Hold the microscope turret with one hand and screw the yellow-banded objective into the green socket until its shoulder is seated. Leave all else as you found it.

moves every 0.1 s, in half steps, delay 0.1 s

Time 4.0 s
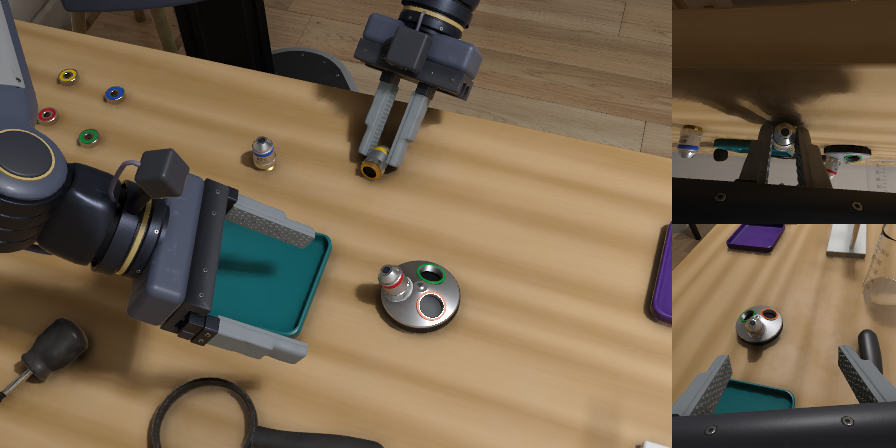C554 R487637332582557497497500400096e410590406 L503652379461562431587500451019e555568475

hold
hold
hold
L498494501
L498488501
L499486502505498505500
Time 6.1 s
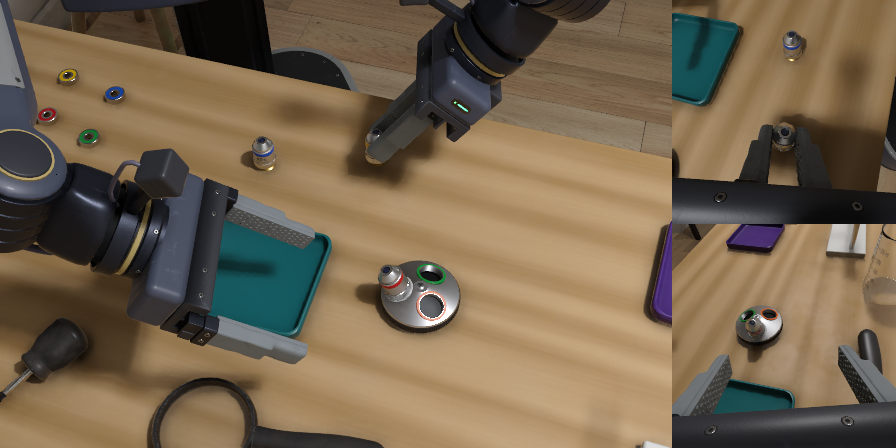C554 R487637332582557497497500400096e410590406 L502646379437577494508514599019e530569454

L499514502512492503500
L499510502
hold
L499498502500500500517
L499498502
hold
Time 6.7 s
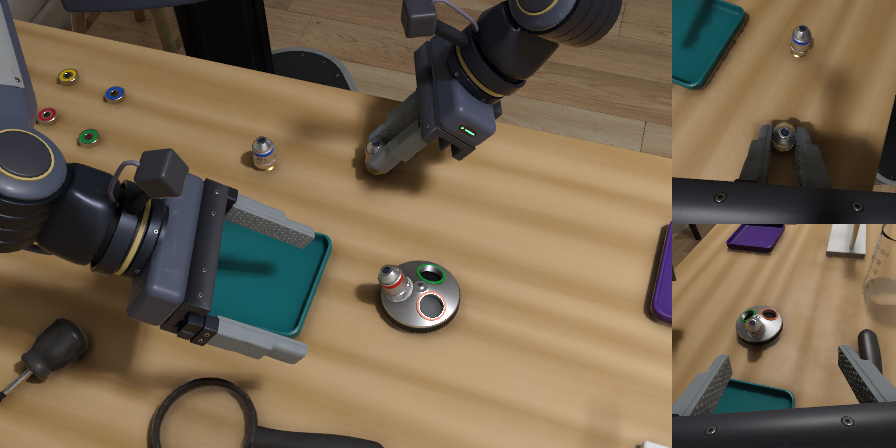C554 R487637332582557497497500400096e410590406 L502650379435576499499500600019e529573451

hold
hold
hold
L499498502499500498500
L499498502499500487500
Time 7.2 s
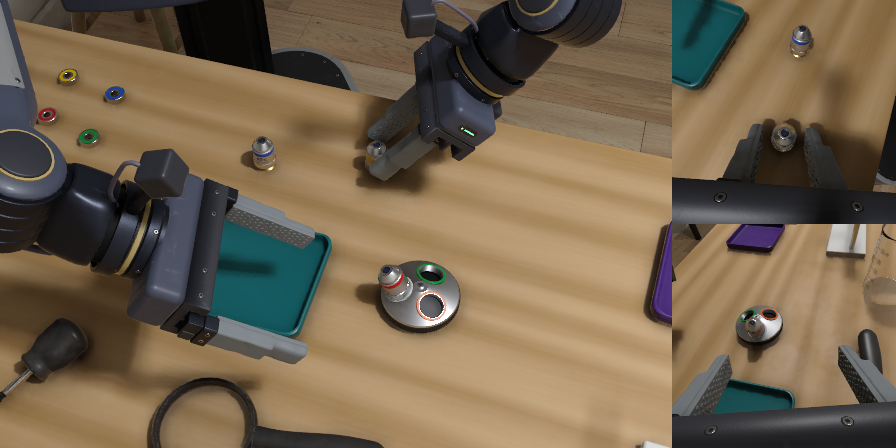C554 R487637332582557497497500400096e410590406 L502650379435576499499500600036e529573451

L499498502501500473500
L499498504502500457500
L499498504502500442500
L499498502501500436500
L500498500501500438500
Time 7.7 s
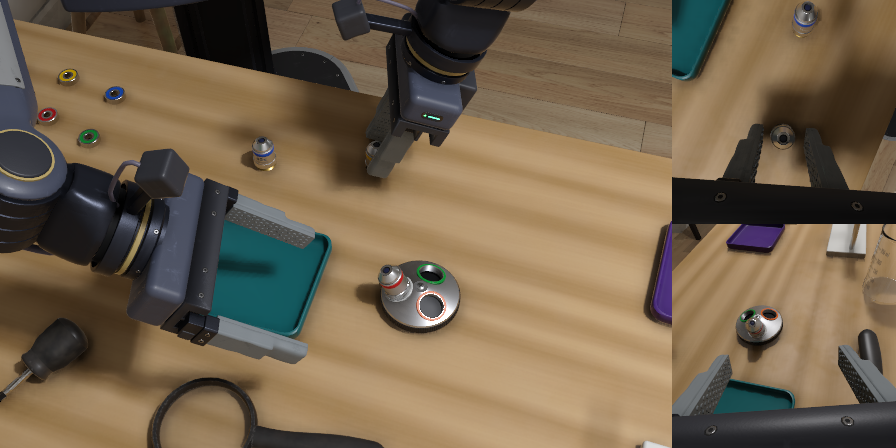C554 R487637332582557497497500400096e410590406 L502650379466594500499500600036e517564451

L500496500499500450500
L501496502500500465500
L501498502500500479500
hold
hold
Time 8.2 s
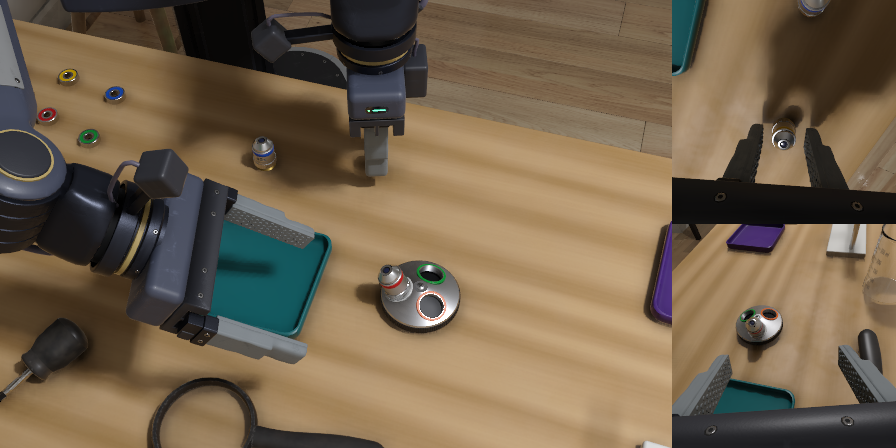C554 R487637332582557497497500400096e410590406 L502649379500600500499500600036e500560452

L501498502
hold
L501500504
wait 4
L502498501500500500473
hold
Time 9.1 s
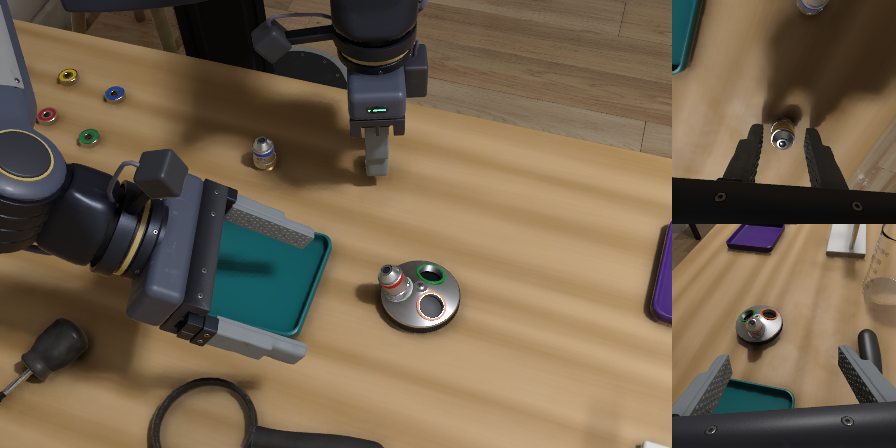C554 R487637332582557497497500400096e410590406 L502650379500600500499500600036e499560452

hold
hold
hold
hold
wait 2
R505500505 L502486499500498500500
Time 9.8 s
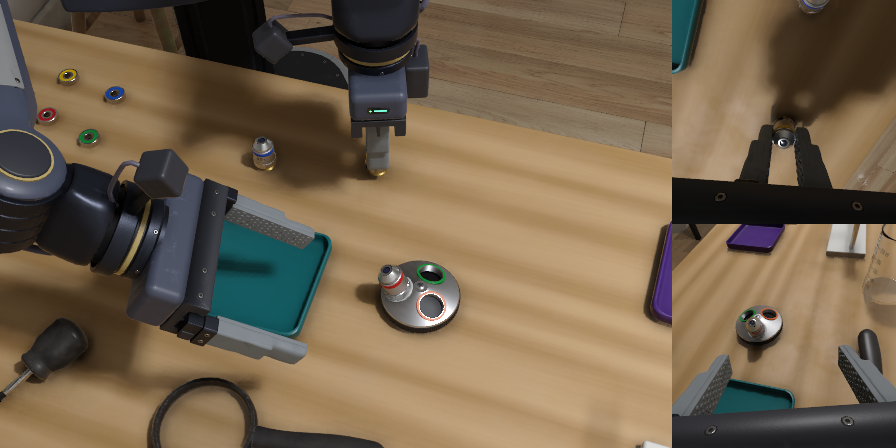C554 R487637332582557497497500400096e410590406 L503650379500600500499500600019e499560451

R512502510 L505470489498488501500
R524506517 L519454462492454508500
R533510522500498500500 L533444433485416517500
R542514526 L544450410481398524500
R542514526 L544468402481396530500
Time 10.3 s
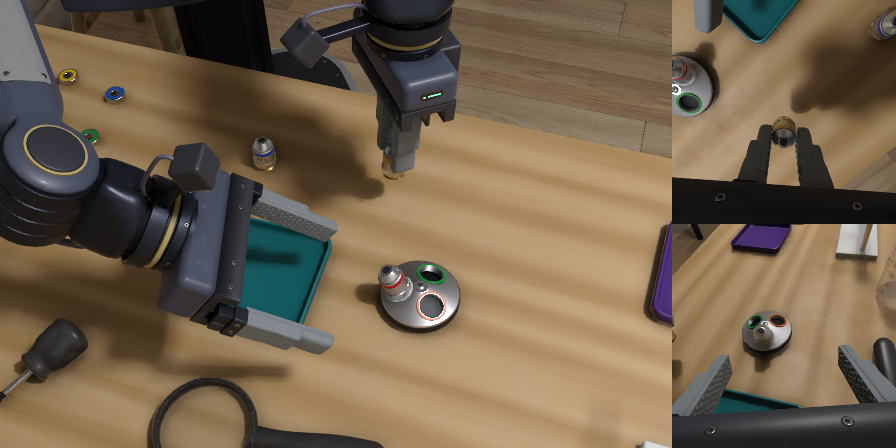C554 R492639335582557498497500400096e411589406 L507641370495600494465504594021e501562450

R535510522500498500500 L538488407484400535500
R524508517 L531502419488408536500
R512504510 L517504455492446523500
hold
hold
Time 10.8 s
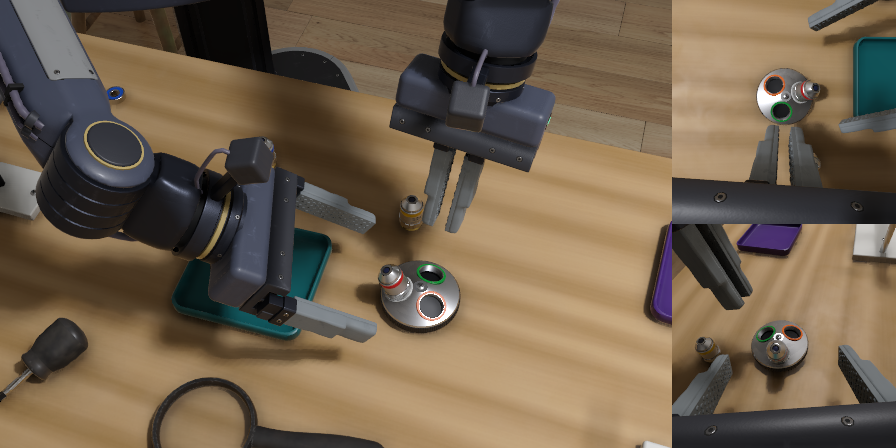C554 R500642339582557499498500400096e415589407 L515637349482594472408494539009e509577442

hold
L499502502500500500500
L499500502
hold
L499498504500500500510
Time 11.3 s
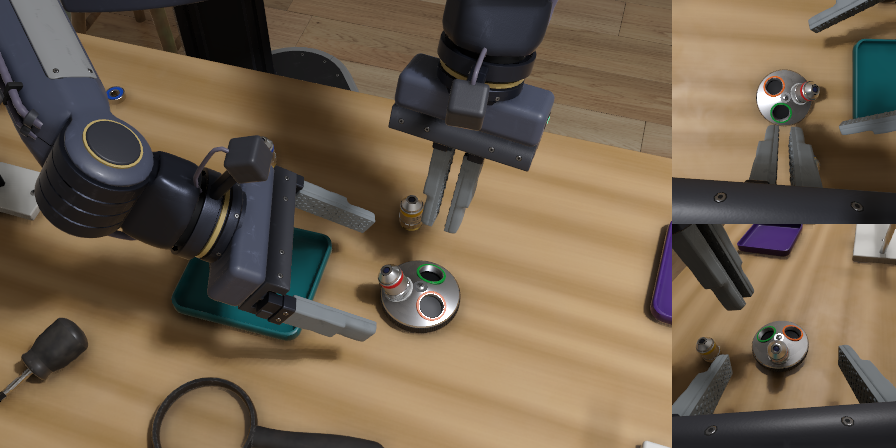C554 R500642339582557499498500400096e415589407 L515637349482594472408494539009e509577442

L493500519505500497500
L485502539513500491535
L478508556526500482500
L475516566536500475500
L482518549533500478500
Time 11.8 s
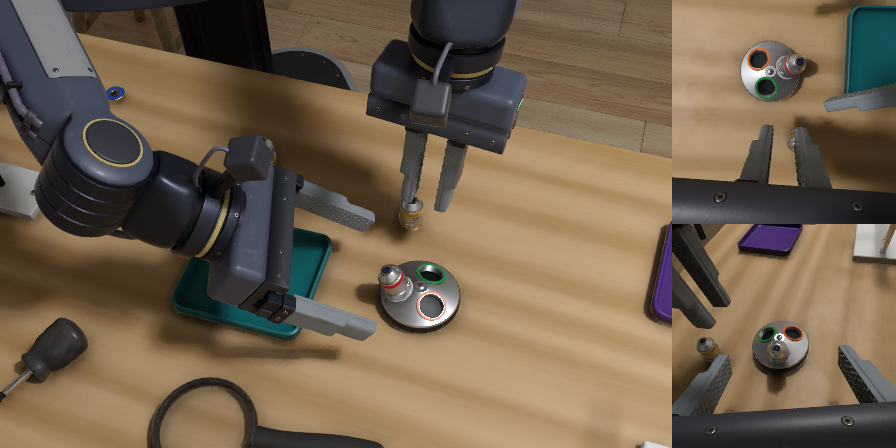C554 R500642339582557499499500400096e415589407 L512639357490598485408497538026e505573443

L491514526523500486500
L497510510512500493500
hold
hold
hold
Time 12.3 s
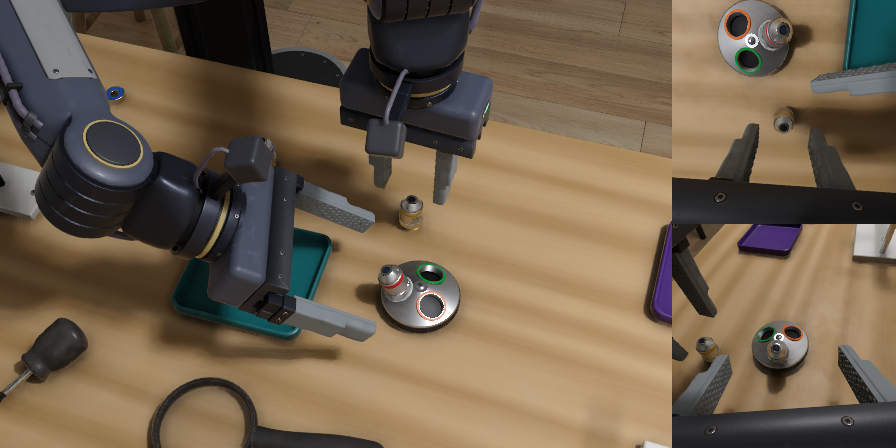C554 R500642339582557499499500400096e415589407 L510642362500600500408500538044e499579440

L501510504500500500497
L501522504
L501530504
L501532504
L499524502
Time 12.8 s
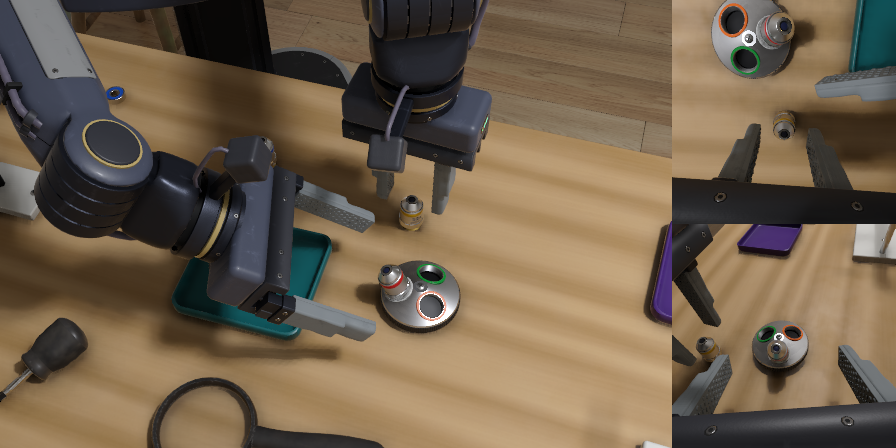C554 R500642339582557499498500400096e415589407 L510647362500600500408500538041e499580440

L499512502
hold
L501500504500500500497
hold
L499500504500500500468
hold
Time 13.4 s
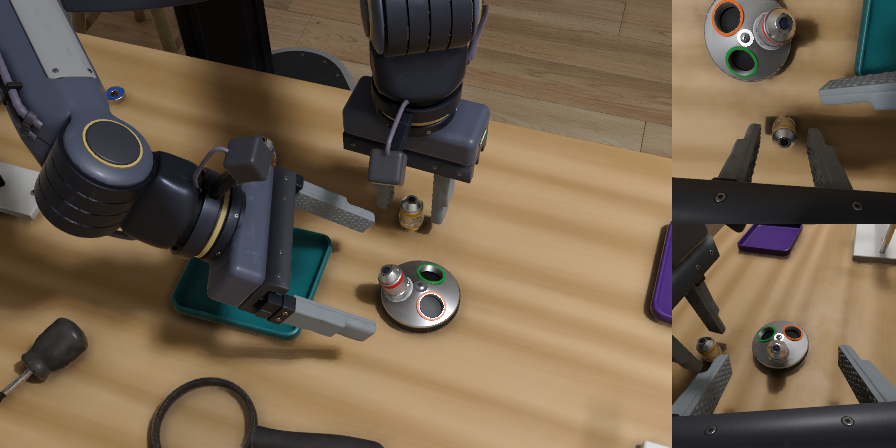C554 R500642339582557499498500400096e415589407 L510650362500600500408500538041e499581440

L499498502
hold
hold
hold
L501488502
L502474499498500501500
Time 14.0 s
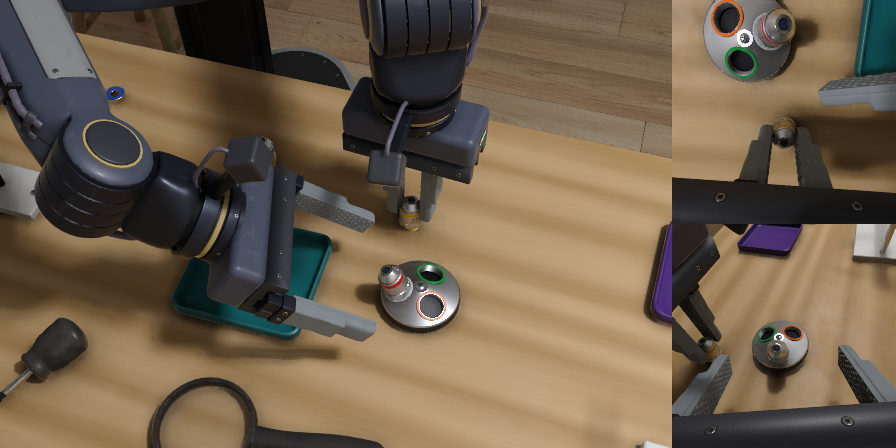C554 R500642339582557499498500400096e415589407 L510650362500600500408500538020e499581439

L514446479485496510500
L524428459472492519500
L528446444463490527500
L522482442463490527500
L513504460474494518500
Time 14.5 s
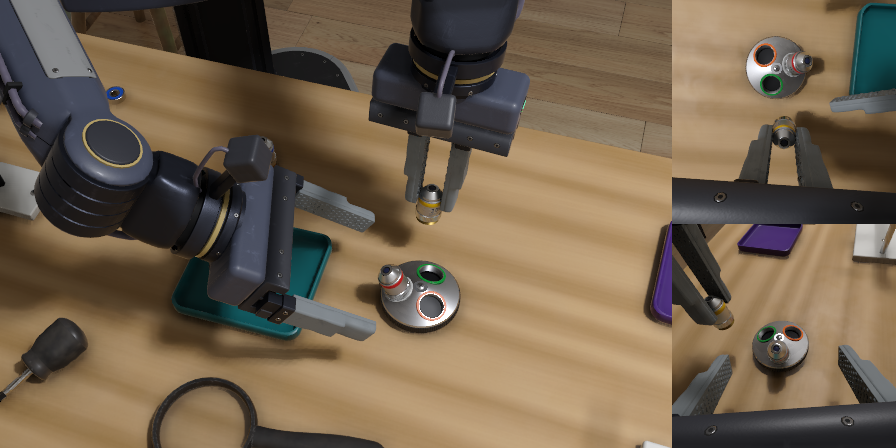C554 R500642339582557499498500400096e415589407 L514638355491599486406496535020e506578441

L503510482
L497506495
L498502501
hold
hold
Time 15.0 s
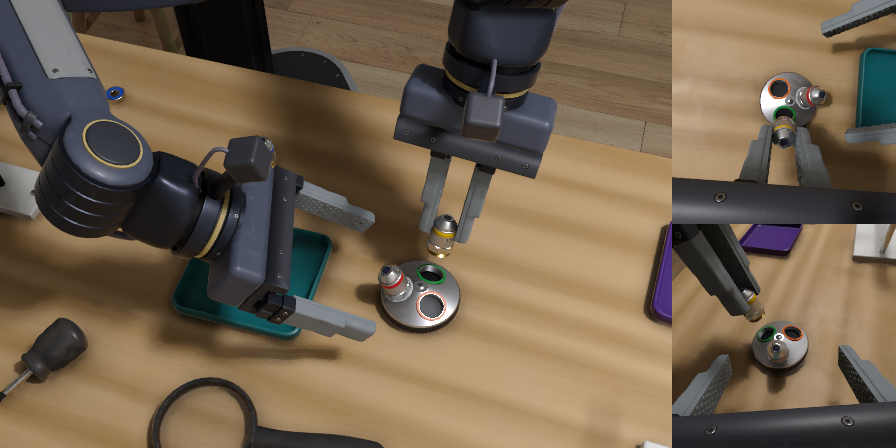C554 R500642339582557499498500400096e415589407 L516639348481594472406491533020e510579441

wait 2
R507506506500500500497
R518516509500500500492
R535530510
R544540506498500499496
R542536506
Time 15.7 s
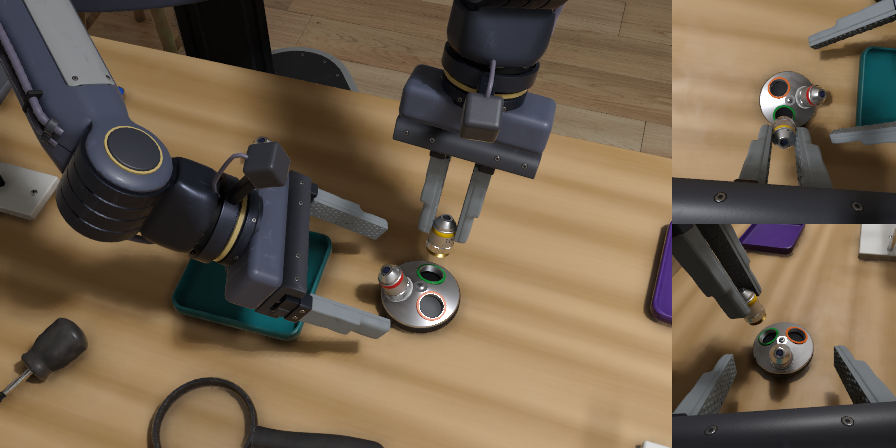C554 R503645340582557499499500400088e417591406 L516639348481594472406491532020e510579441

R532524505
R520514503500500500500
R508506502
R503500503
hold
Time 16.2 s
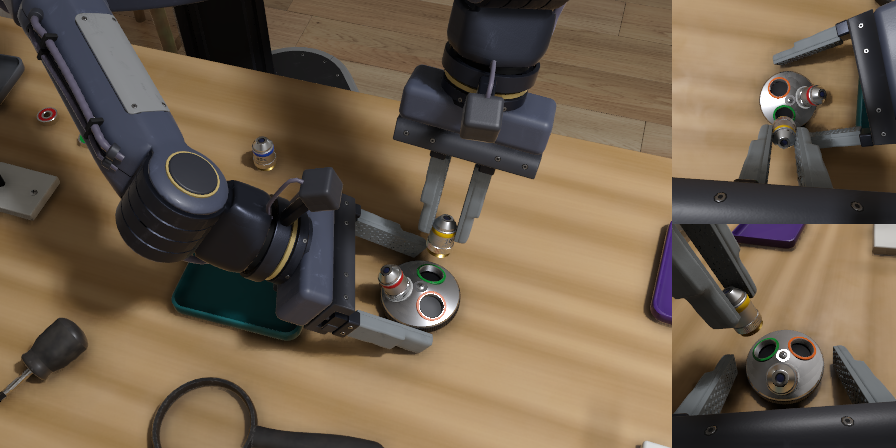C554 R512652340582557499499500400086e424599407 L516639348481594472406491532020e510579441

R499498502500500500470
hold
hold
hold
R499498504
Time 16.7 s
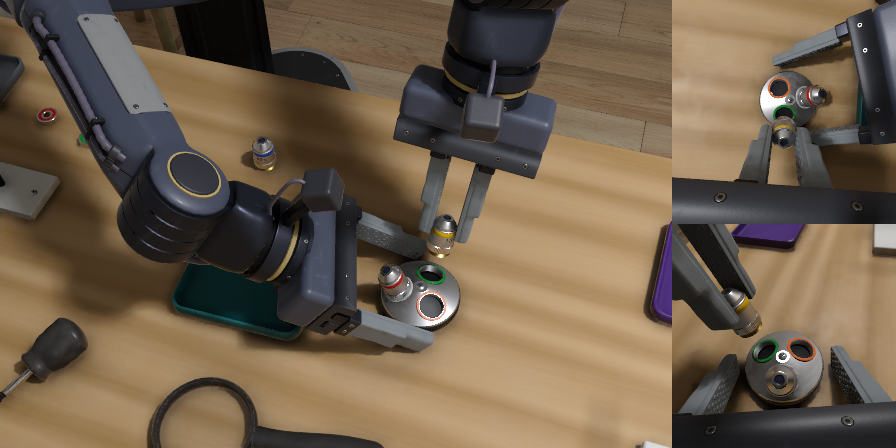C554 R512652340582557499499500400075e425599407 L516639348481594472406491532020e510579441

hold
hold
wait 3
R498498506
hold
hold
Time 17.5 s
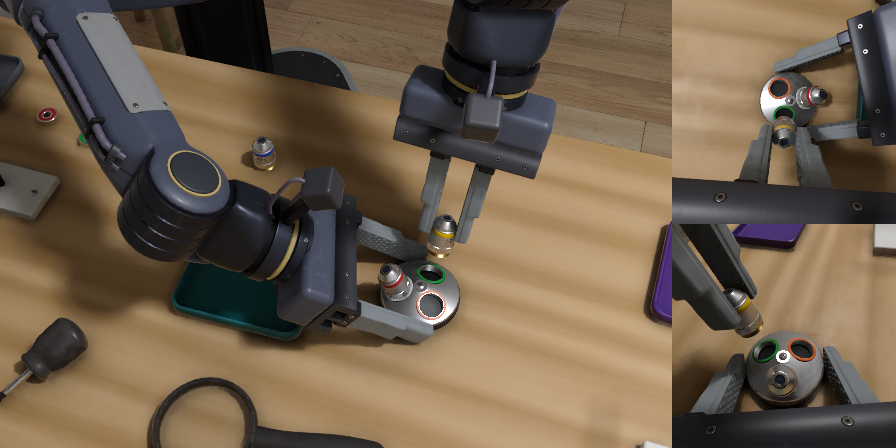C554 R512652341582557499499500400069e424599407 L516639348481594472406491532020e510579441

hold
R499496504 L498506501
L496516499
L495524496
L495524496
L494520498
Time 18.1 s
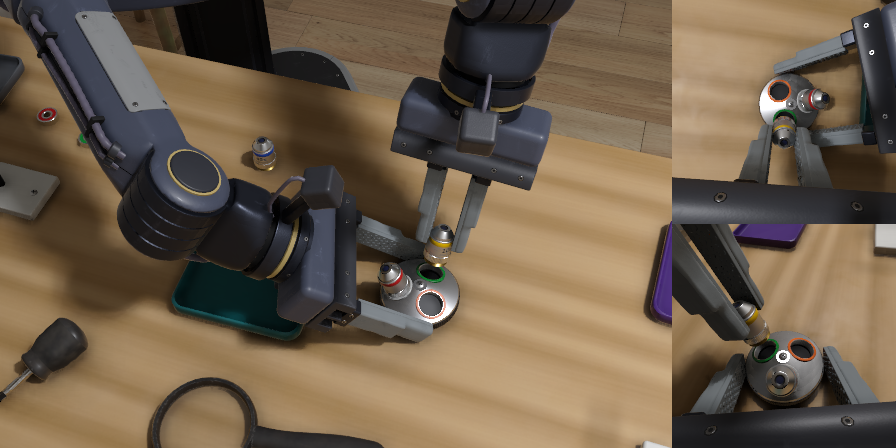C554 R512652341582557499499500400069e424598407 L515642347481594472406491533020e510581441

L496512501
L498504501
R499498504 L499502502
hold
hold
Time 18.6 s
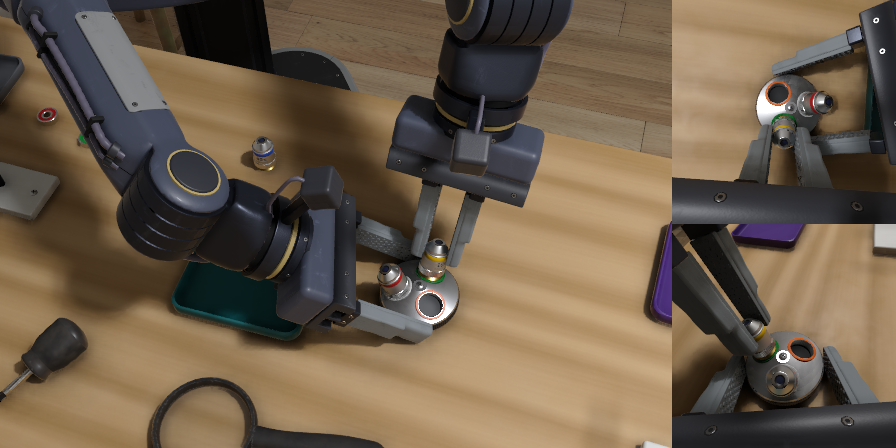C554 R512652341582557499499500400069e424598407 L514646346481594472406491533020e510583440

L499500502489544487500
L499500502480592474500
L499500502478610467500
L499500502476612466500
L499500502476610468500
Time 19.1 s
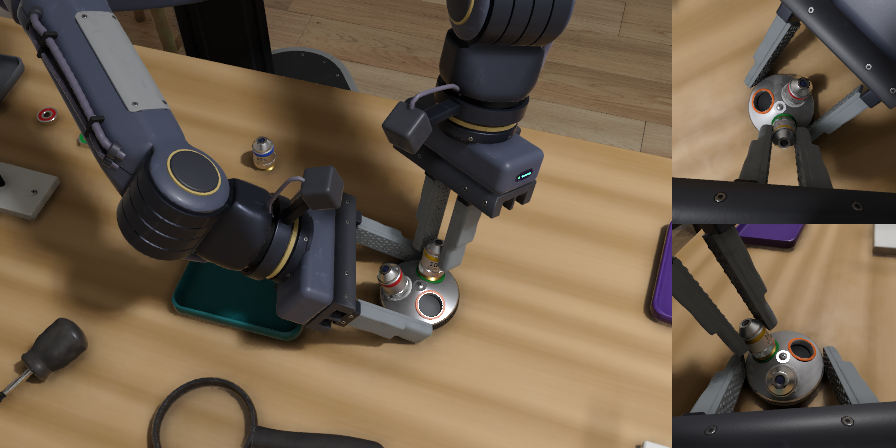C554 R512652341582557499499500400069e424598407 L514646346481594472436510576020e511583440

L499500502478612467500
L499500502478612467500
L498500501476614466500
L499500502476614466500
L499500504478610467500
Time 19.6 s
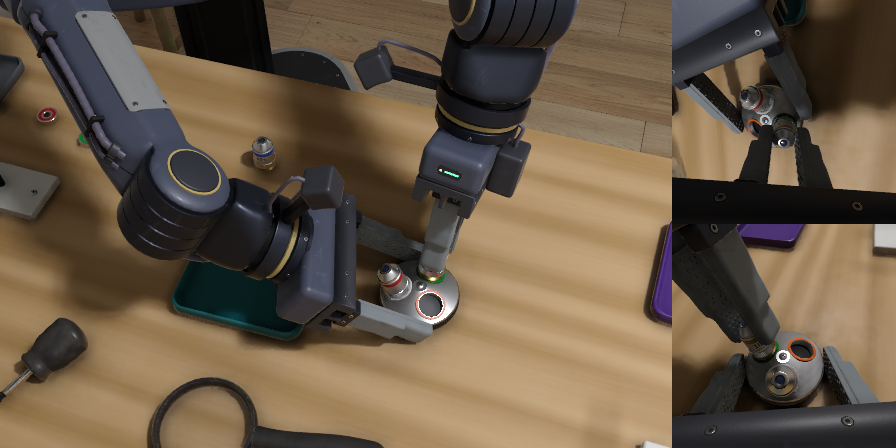C554 R512652341582558499499500400069e424598407 L515646346480594472548534581020e513584440

L499500504478610467500
L497500503478614467500
L497500503478614467500
L499500504478610467500
L499500504476610466500
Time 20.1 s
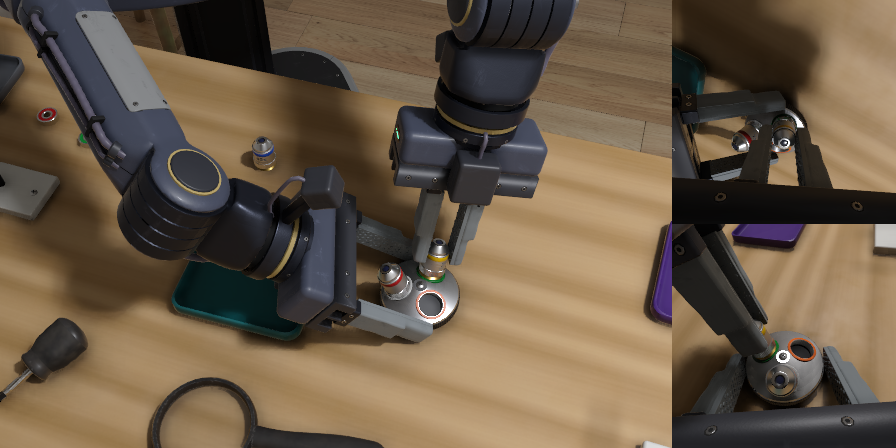C554 R512652341582558499499500400069e424598407 L514646346481594473598517490020e514586440

L499500504476610466500
L499500504478612467500
L499500504478610467500
L499500504478610467500
L499500504478612467500
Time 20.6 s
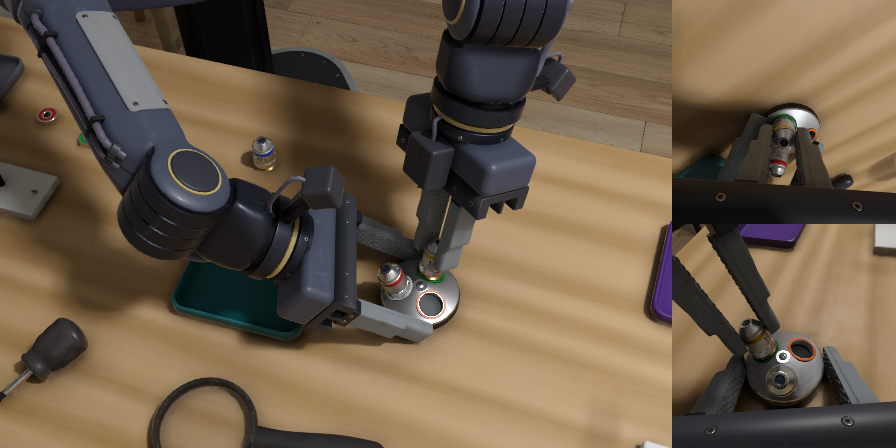C554 R512652341582558499499500400069e424598407 L514646346482594472540481410020e515585440

L499500504478610467500
L501500504478612467500
L501500504476614466500
L501500502480606469510
L499500502487566480508
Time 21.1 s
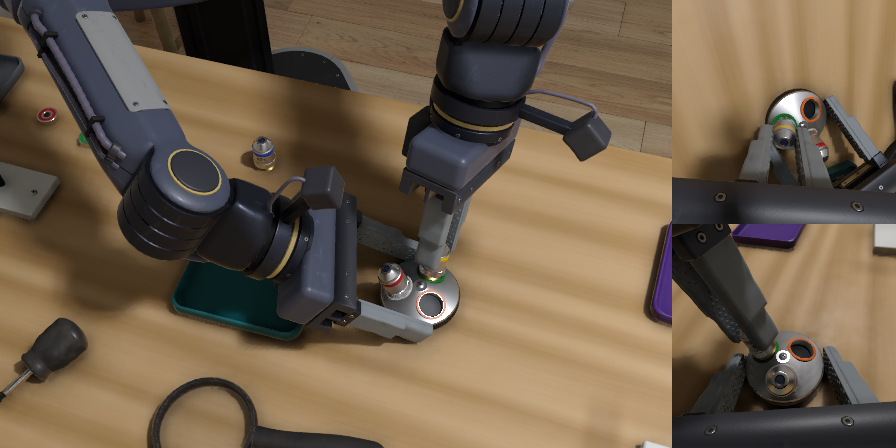C554 R512652341582557499499500400069e424598407 L514646346481594471447466422020e518584441

hold
hold
L499498504500500500500
hold
L499498504501492502500
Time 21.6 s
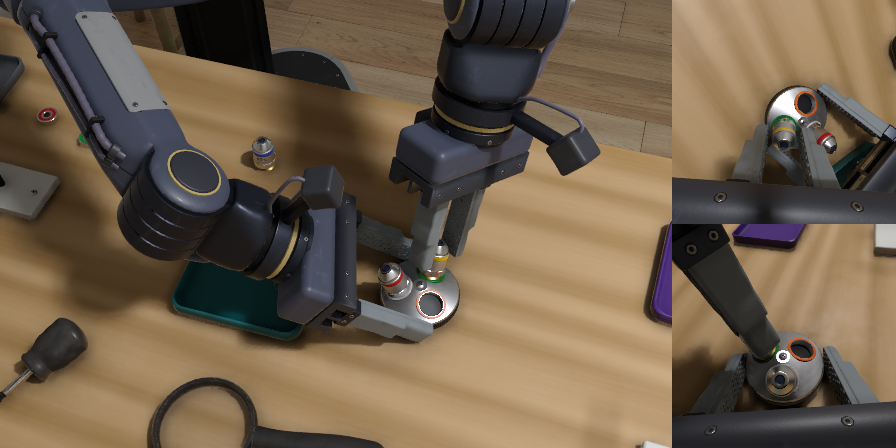C554 R512652341582557499499500400069e424598407 L514646346481594472424468443028e518584441

L499498504508454515500
L499498504518412526500
L499498504522390531500
L497498503522388533500
L499498502522390533500
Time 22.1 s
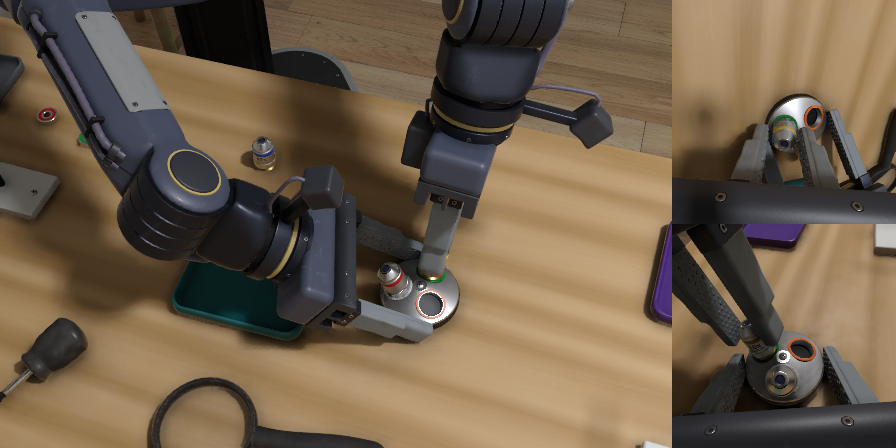C554 R512652341582557499499500400069e424598407 L514646346482594472481469407028e517584441

L501498502522388533500
L499498504522388533500
L499496504521386535500
L499498504522390533500
L499498504522390533500
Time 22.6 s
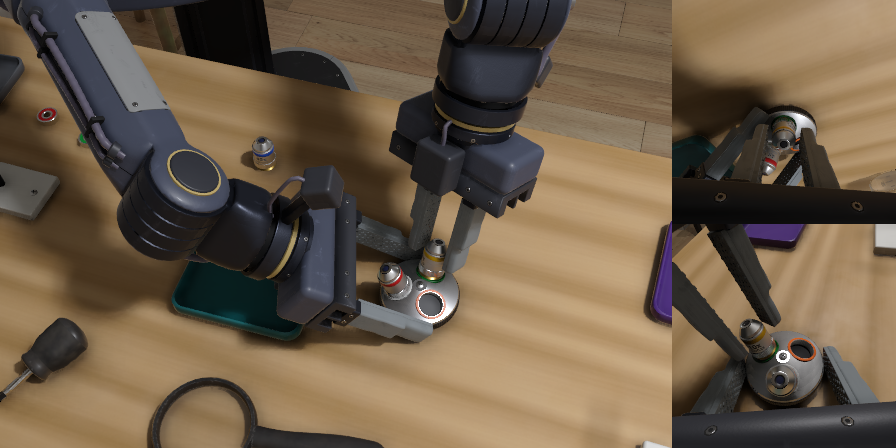C554 R512652341582557499499500400069e424598407 L514646346481594472571493430028e516584441

L499498504522390533500
L501498502522390533500
L499500502522390533500
L499498504522390533500
L499498504522390533500
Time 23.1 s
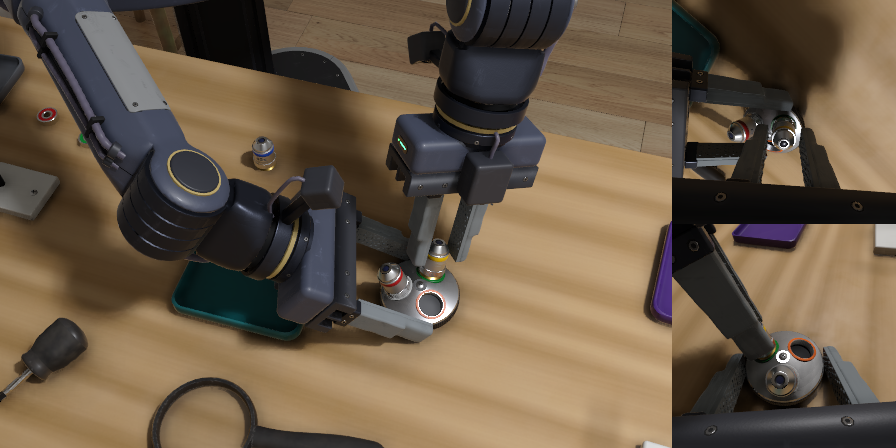C554 R512652341582557499499500400069e424598407 L514646346481594472593527527028e514585440

L499498504521390535500
L499498504521388535500
L499496502522386533500
L499498502522388533500e485506494
L499498504522388533500
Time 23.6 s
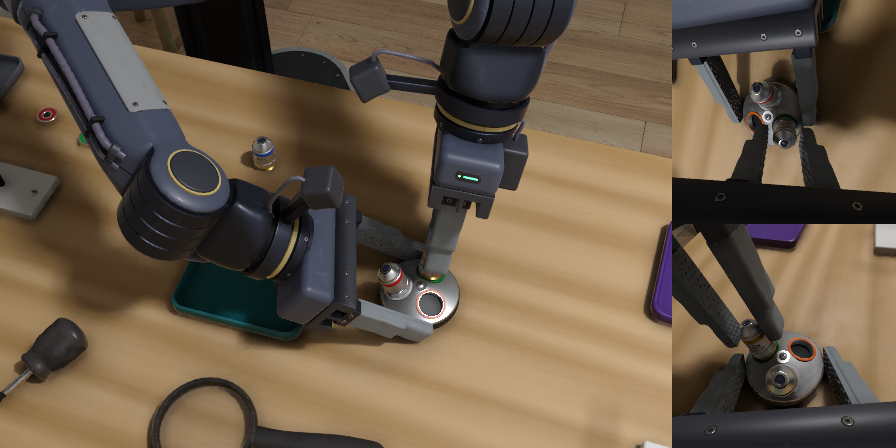C554 R512652341582557499499500400069e424598407 L514646346480594472502529596028e513583440

L499498504522390533500
L499496502522390533500
L501500502521388535500
L501498502520394533481
L499498504513432520500
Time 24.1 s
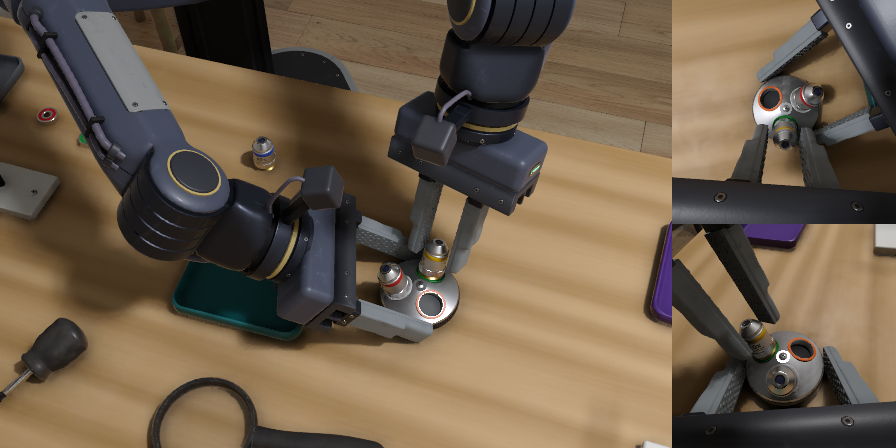C554 R512652341582557499499500400069e424598407 L515646346481594471414498550028e510583440

L499498504
hold
L501498502500500500500
hold
hold
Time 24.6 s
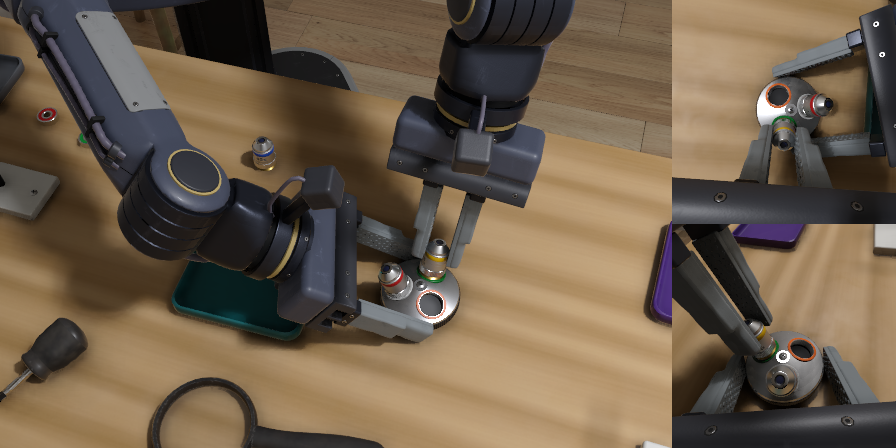C554 R512652341582557499499500400069e424598407 L514646346481594471406490532019e509583440

hold
L501498504490546485500
L501498504481592472500
L501498502476610466500
L501498502476612466500
L501498502477610464500
